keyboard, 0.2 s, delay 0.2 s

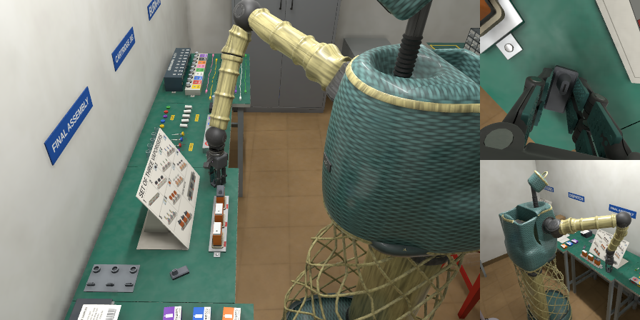R -96 1082 1294, 0 100 0, -65 0 76, 30. Base. Camera 1104, 0 60 80, 100 0 0

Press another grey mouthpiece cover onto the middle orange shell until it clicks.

> r33 s13 q6 x13
